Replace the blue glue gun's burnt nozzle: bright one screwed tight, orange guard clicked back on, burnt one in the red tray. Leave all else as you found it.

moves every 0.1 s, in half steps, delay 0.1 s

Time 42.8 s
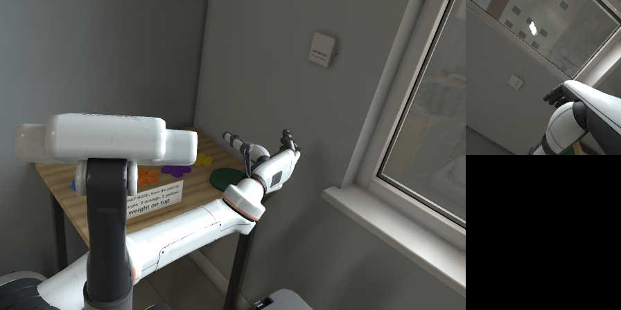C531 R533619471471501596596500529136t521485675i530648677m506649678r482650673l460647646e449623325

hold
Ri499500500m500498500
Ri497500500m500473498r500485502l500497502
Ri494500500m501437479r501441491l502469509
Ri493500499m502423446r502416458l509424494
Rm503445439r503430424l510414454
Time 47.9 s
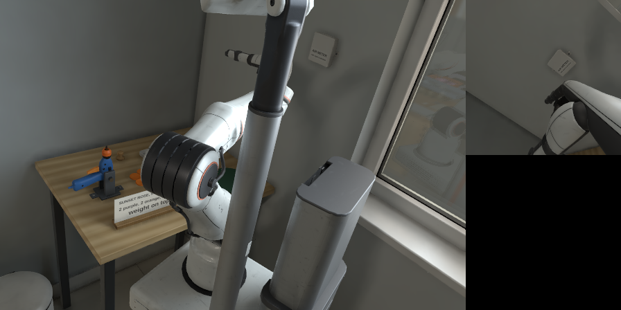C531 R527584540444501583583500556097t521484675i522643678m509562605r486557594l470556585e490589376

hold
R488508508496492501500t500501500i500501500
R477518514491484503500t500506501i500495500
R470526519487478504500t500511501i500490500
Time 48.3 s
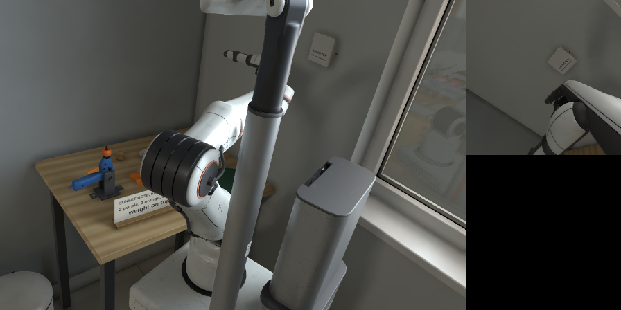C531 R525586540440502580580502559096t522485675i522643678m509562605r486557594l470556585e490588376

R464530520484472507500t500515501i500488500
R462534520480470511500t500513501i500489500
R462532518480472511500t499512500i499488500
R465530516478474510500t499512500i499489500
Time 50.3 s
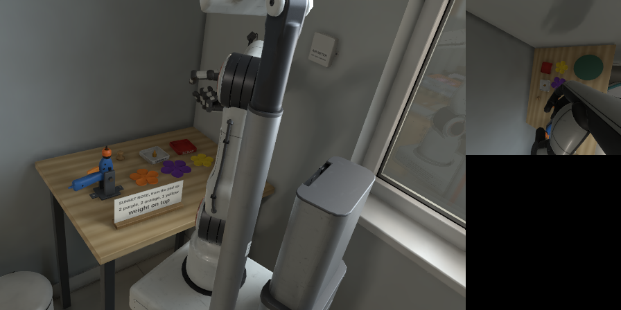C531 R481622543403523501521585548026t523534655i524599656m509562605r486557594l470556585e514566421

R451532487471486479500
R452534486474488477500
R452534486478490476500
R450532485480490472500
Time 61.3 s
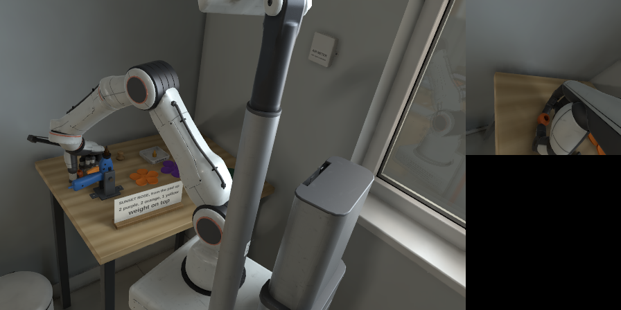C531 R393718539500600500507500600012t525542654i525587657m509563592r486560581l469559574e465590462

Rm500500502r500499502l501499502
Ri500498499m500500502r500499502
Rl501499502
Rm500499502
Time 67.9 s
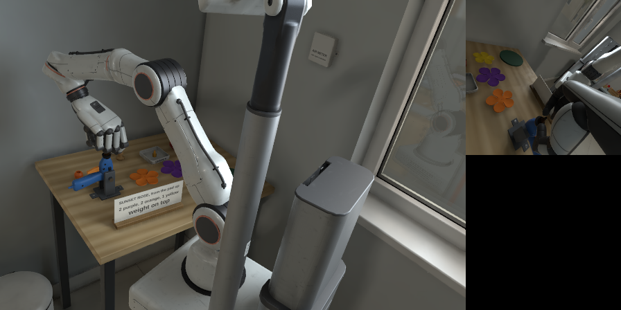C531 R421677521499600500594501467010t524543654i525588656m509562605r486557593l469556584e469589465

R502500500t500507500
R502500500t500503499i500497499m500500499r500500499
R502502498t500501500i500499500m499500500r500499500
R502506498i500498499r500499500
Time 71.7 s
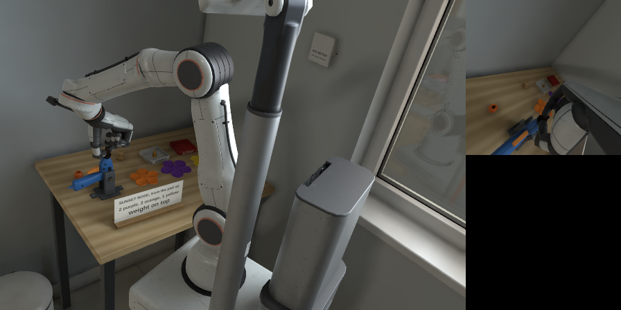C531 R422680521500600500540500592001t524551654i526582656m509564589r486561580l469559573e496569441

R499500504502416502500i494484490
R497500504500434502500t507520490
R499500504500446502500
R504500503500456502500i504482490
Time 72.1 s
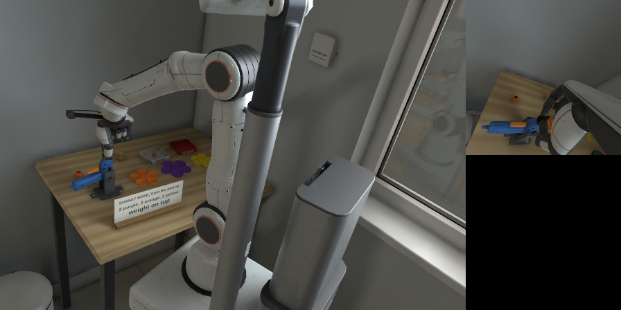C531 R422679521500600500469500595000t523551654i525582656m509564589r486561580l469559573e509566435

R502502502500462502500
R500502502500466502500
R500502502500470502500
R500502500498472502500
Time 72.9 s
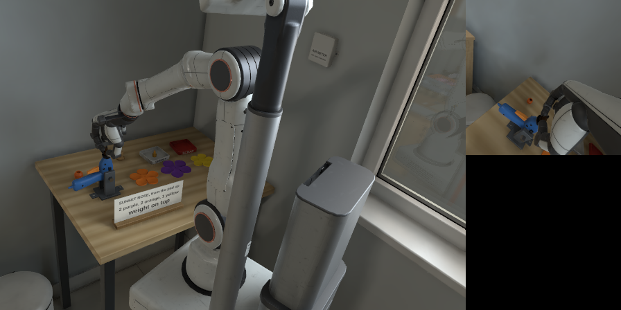C531 R422679522500600501426499567000t524551654i528582656m509564589r486561580l469559573e511566435

hold
R498502500498488502500
R498502500498474502500t505518491i501484491
R498502500498466500500
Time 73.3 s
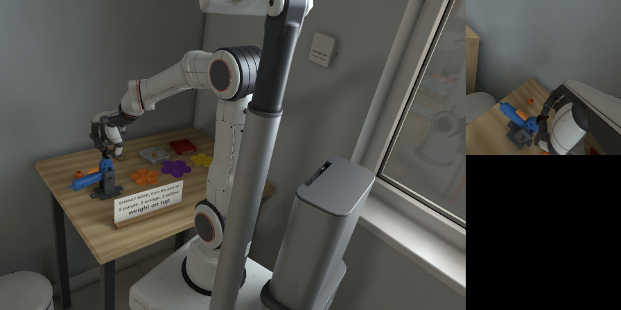C531 R422679522500600501422499563000t524551654i528582656m509564589r486561580l469559573e511566435

R498502500498462500500t505517492i500485492
R496500499498458502500
R496500499498452502500i501486492
R496500499498448502500t504517492i503486493
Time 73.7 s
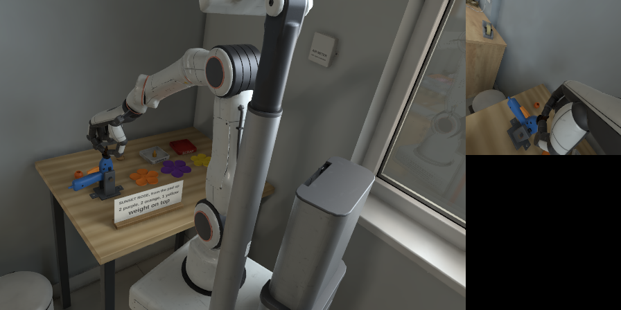C531 R422679522500600502408500538001t525551654i526582656m509564589r486561580l469559573e508567440

R496500499496438501500i503487493
R496500499496426499500
R496500497496416499500
R496500497496404501500
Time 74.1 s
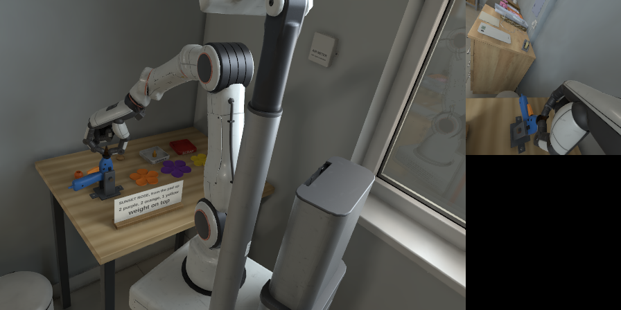C531 R422679522500600502400500492001t526551654i527582656m509564589r486561580l469559573e503570450

R497500495496398499500
R499500496496398499500
R499500496496398497500
R499500496494430497500
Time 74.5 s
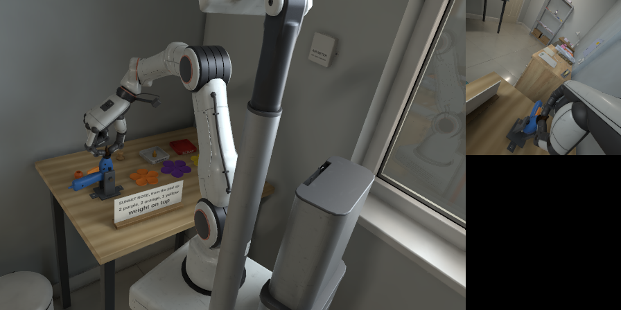C531 R421679522499600503433501426000t526551654i527582656m509564589r486561580l469559573e492578467

R501500496494474497500
hold
hold
R500500498498502498500t502513494i501488494
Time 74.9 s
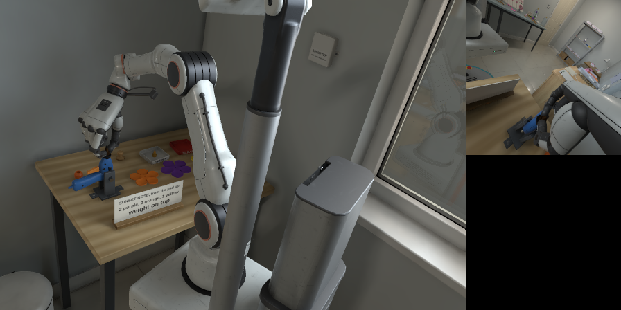C531 R421679522499600501460500408000t526551654i527582656m509564589r486561580l469559573e486584473

R500500498500504498500t501506498i500495498
R502498498t500499500i501500500
R502496498498510500500i501501500
R502496500498546500500t500498500i500502500
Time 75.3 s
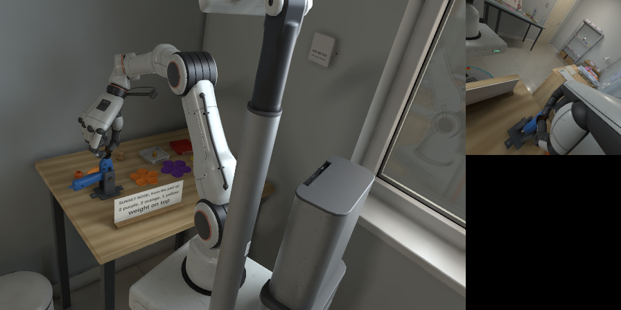C531 R421679522500600501459501409002t526551655i526583656m509564589r486561580l469559573e486583473

R504496501500584500500t500498500
R504496499502600502500t500496500i499504500m500500501r500500501l500500501
R504496499502604502500t500495500i499505500m500499507r500500504l501498505
R504496499502598502500i499504500m500497510r500497508l500498504
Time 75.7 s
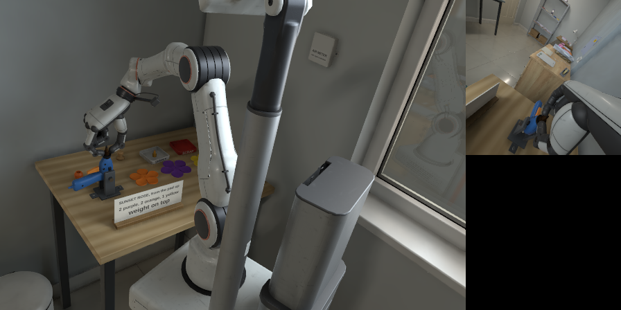C531 R421679522501600500418501442006t525548655i526586657m509564589r486561580l469559573e495576464

R504496499504592503500t499498500i499501500m500498511r500498505l501497508
R504496499504582503500m500500508r500496506l500500505
R502496498504570503500m500501506r500498506l500500504
R502498498504562501500r500498505l501500502
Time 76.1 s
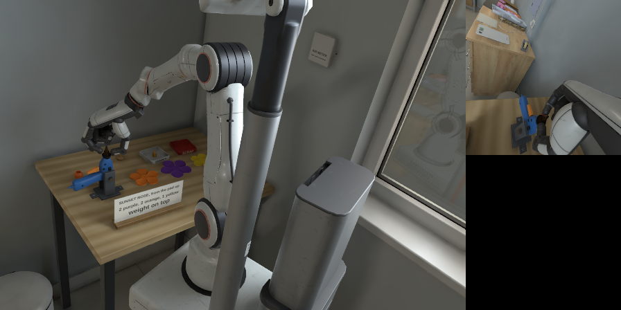C531 R422679522500600499400501509010t525544654i525589657m509561602r486558588l469556581e504569448

R502498498504554501500r500500503l501499503
R502496498504546501500r500501502l501500502
R500496498502540500500l500499502
R500498498502536500500
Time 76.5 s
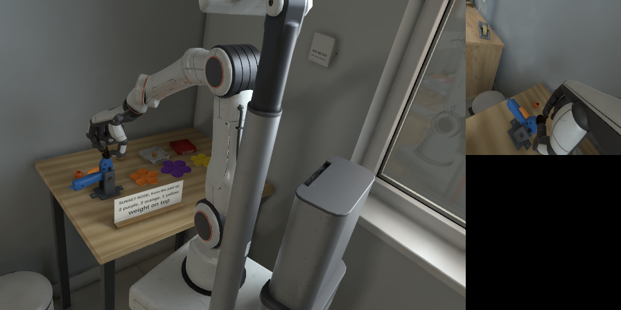C531 R423679522500600500413500549011t525544655i525589657m509562605r486557593l470556584e509567438

R500500498502534498500
R500496498502530498500l501500500
R500496498502528498500
R502498498500530498500
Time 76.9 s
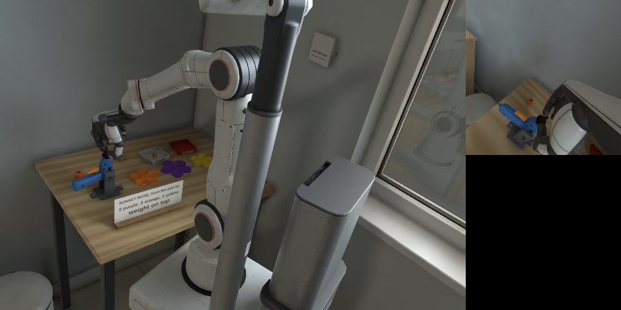C531 R422679522499600500428500569011t525544655i525589657m509562605r486557594l469555585e511566435

R502500498500530500500
R502498500502532500500
R500498500502534498500
R500498500502540498500
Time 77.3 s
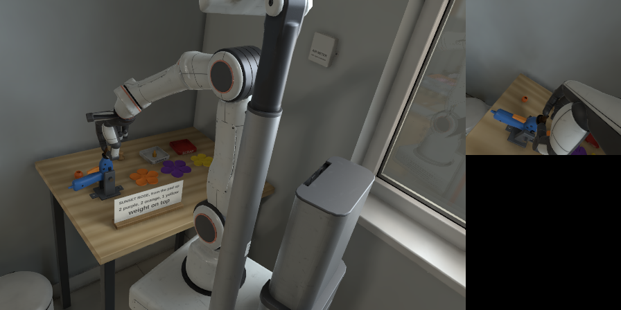C531 R423679522499600500446500584011t525544655i525589657m509562605r486557594l470555585e511566434

R502498498500550498500
R502498498500556500500
R500498498502564498500
R500498498500578498500
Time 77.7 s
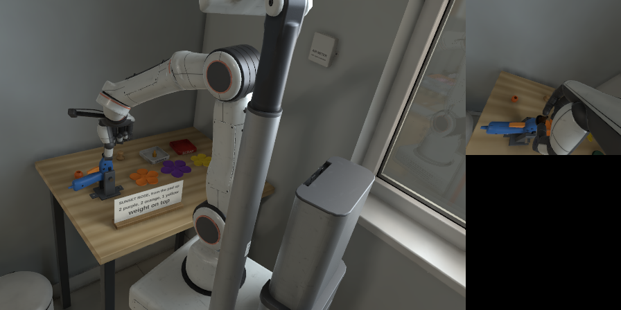C531 R423679521499600500479500598011t524544655i525589657m509562605r486557594l470555585e508566435

R500500498500590498500
R499500496500596498500
R499500494498600498500
R499502494496604497500
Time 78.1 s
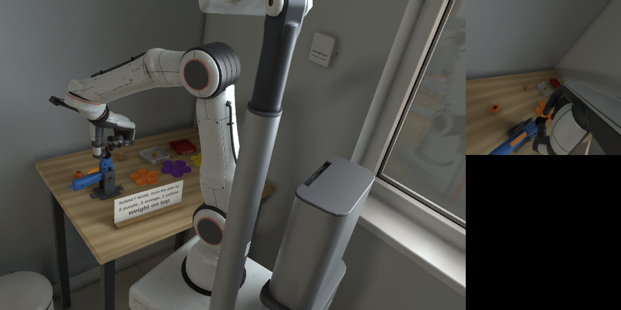C531 R423679521498600501535499594011t524544655i525589657m509562605r486557594l470555585e494569442

R499504496496608497500
R496504497496606499500
R496502497496610499500
R498502498496610499500
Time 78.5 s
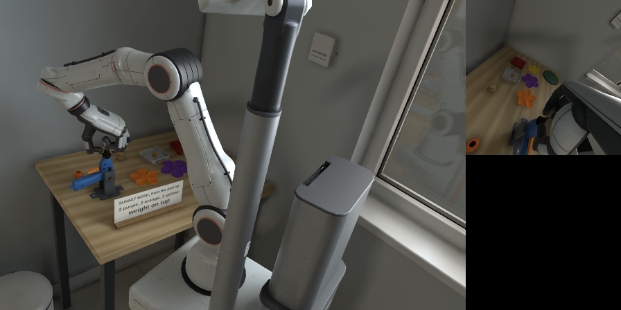C531 R422679521499600502595500531011t524544655i525589657m509562605r486557594l470555585e476579453

R498504498496608501500
R498502498495608503500
R498500500497610504500
R498500500497602504500
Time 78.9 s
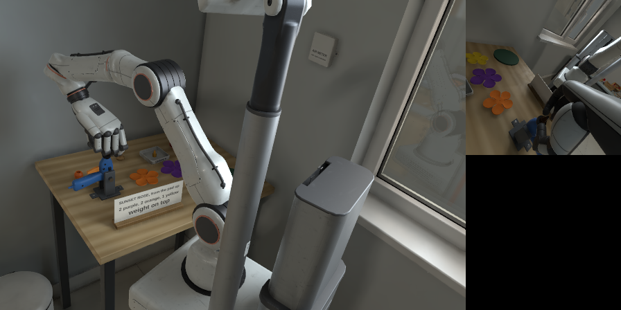C531 R422679521500600502587501450011t524544655i525589657m509562605r486557594l470555585e468591468

R498498500495596503500
R498496500495572503500
R500498498497532504500
hold
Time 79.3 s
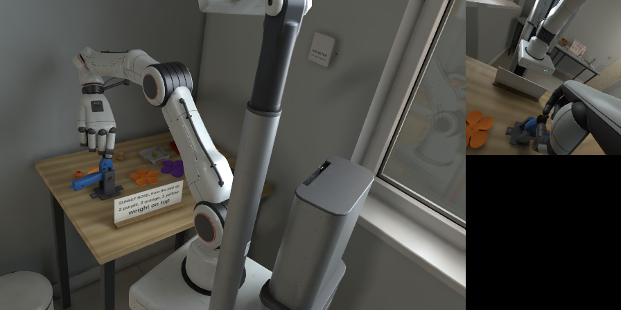C531 R421679521502600501536500407011t524544655i525589657m509562605r486557594l470555585e472593476

R498496498499500504500
hold
R500498498t500505500i500495500
R501498496499498504500
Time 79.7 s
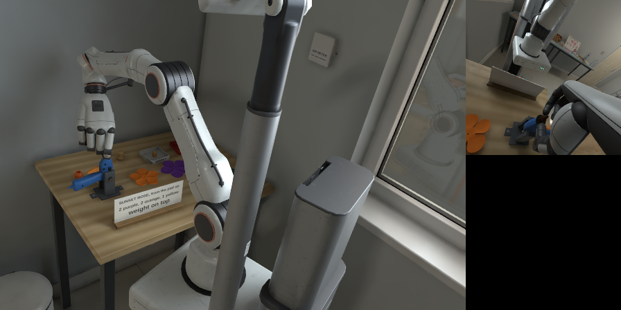C531 R421679521500600501532500405011t524544655i525589657m509562605r486557594l470555585e473593476

Ri501495500
R502498498500498502500t500503500i501495500
R502500498498496500500i501495500
R502500498t500503500i500499500
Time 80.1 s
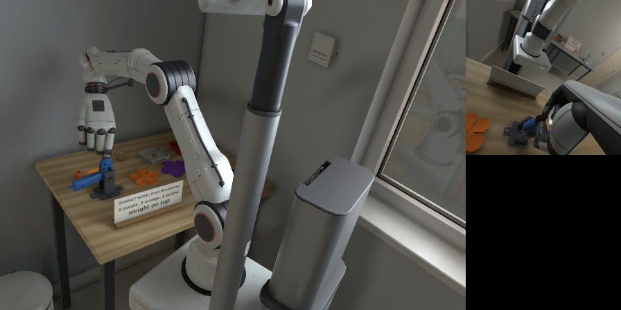C531 R421679521498600500533501406003t525549655i526584657m509562605r486557594l470555585e474592476

R502502498500498500500t500501499i500497498r500500499l500500499
Rt501507496i501491495m500500496r500500496l500501497
R502502498500476500500t502513493i503486492l501500496
R502502498502436500500t502514493i503485492m500500495r500500496l501501496
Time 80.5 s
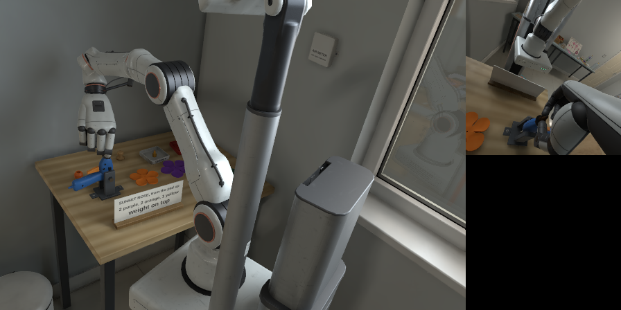C531 R421679521499600500535500406001t525550654i526582656m509562604r486557593l470556584e473593476

R502500500502408500500t502515494i503485493m500500495r500500496l501501496
R504500501502396500500r500500496
R504502503502392498500m500500496r500501496l500501497
R504502503502392498500i502484492m500500496r500501496l500501497
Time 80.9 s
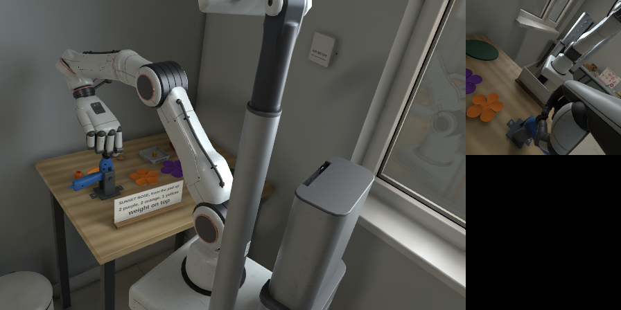C531 R421679520497600500576502436000t525551654i527582656m509562598r486557588l470557579e469591469

R504502503502390498500
R504502503502390498500m500500496r499501496l500501497
R503502505504388499500m500500496l500501497
R503502505504388499500
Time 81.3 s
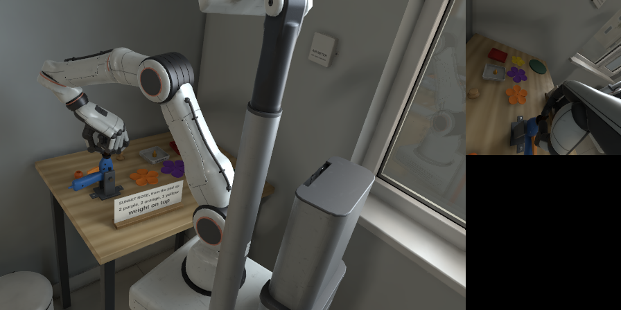C531 R422679520498600499597502522000t524551654i527582656m509562593r486558583l470558575e474581456

R503502505502392498500m500502498r500502498l500501498
R501502506502398500500
R501502506502402502500
R499504504502404500500
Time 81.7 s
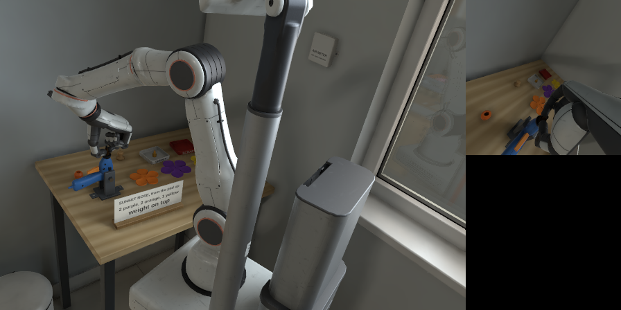C531 R423679521499600499550501587000t523551654i527581656m509564590r486560580l469559572e492570443

R499504504502404500500
R499504504502418502500
R500504502500436502500
R500504502500444502500
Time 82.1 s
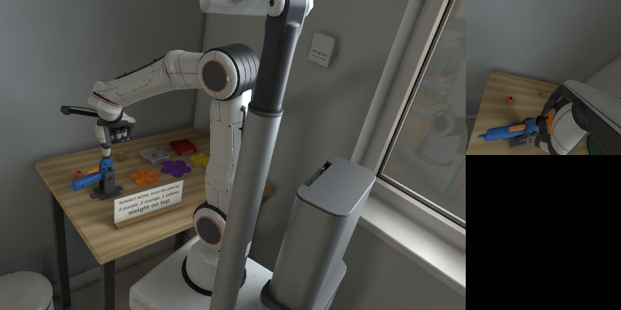C531 R423679521499600500483500598001t523550654i527581656m509564589r486560580l469560572e507567436

R498504502500454502500
R498506500500462502500t505515493i502485492m500500499r499501499
R500506500500466502500
R500506500500470502500
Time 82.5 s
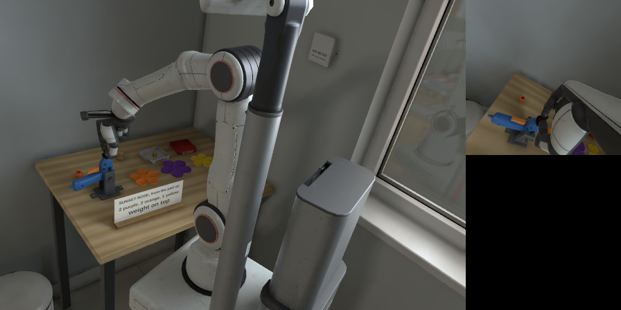C531 R422679522499600500448500585001t523551654i527581656m509564589r486561580l469560572e511566434

R498504500500472500500
R498504500500472500500
R498504500500472502500
R498504498500472502500
